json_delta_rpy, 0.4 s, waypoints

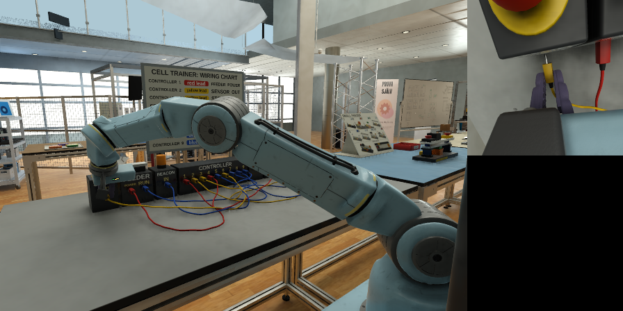R 692 405 62, 45 0 -90, 1 -100 0, 12. Base. Camera -112 507 293, 81 -56 -17, -57 -82 -1

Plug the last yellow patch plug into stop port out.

{"arm": {"position": {"x": 9.4, "y": -0.1, "z": 0.7}, "rotation": {"roll": 0.0, "pitch": -0.1, "yaw": 0.0}, "grip": 0.00}}
